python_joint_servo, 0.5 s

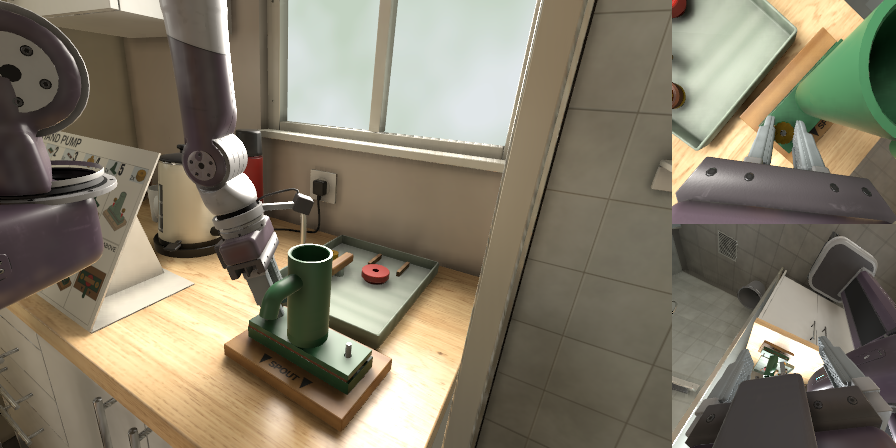R joints 4 6 -3 132 34 51 26, 342 -112 323, 3 43 -90, -80 -53 -28, 94. L joints 68 -14 83 106 -48 -17 -171, 191 392 75, 30 17 -94, 49 -87 0, 27. Torso joints 862. Base. Camera 493 44 375, -47 81 -35, 85 52 6
right.servo_j([0.074, 0.102, -0.053, 2.300, 0.595, 0.889, 0.457])
right.gripper.move(0.094)
left.servo_j([1.196, -0.244, 1.457, 1.850, -0.839, -0.290, -2.977])
left.gripper.move(0.027)
torso.move(0.862)
base.move(0.000, 0.000, 0.000)

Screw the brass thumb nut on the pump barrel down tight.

right.servo_j([0.073, 0.099, -0.056, 2.298, 0.591, 0.895, 0.465])
left.servo_j([1.308, 0.141, 1.108, 1.764, -2.129, -0.401, -2.837])
left.gripper.move(0.019)
torso.move(0.860)
